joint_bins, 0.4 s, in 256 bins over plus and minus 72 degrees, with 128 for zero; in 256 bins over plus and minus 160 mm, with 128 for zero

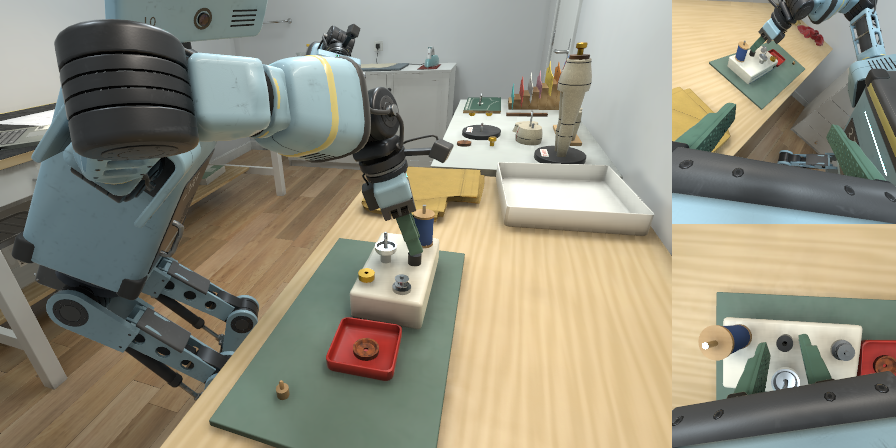R joints -13 125 45 115 91 -64 -118, 534 -320 105, 33 -4 -94, -14 -99 0, 36. L joints 105 48 -43 111 -53 71 -14, 446 102 281, -11 -89 -44, -96 -2 29, 110. Torso joints 315. Camera 397 -863 420, 2 89 -45, 100 -6 -6

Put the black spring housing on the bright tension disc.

126 129 127 128 126 130 129 83 128 128 128 128 128 128 128 255 128
